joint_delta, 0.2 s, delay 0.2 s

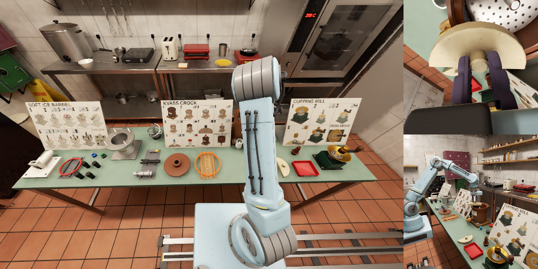R joints -19 36 -45 96 9 71 -127, 568 -101 238, 0 0 -100, 95 -31 0, 18. Torso joints 537. Base. Head 0 49. Camera 18 185 721, 66 0 -75, 0 -100 0

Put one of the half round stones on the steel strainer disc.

R530513564438464518379482 B500500500
